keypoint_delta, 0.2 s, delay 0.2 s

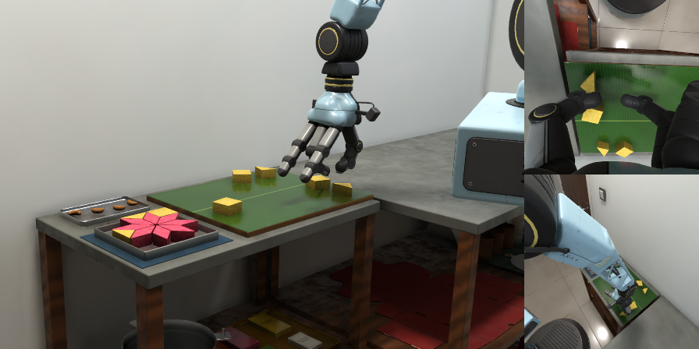R 159 325 1325, -3 100 -3, -72 -4 -70, 29, tips 0 -28 158, 30 123 158, 0 25 160, -30 125 157. Camera 1174, 1 24 97, 100 -2 0

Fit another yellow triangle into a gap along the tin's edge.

R536512527497499498504500505t500501500i500502498m500500500r500500501
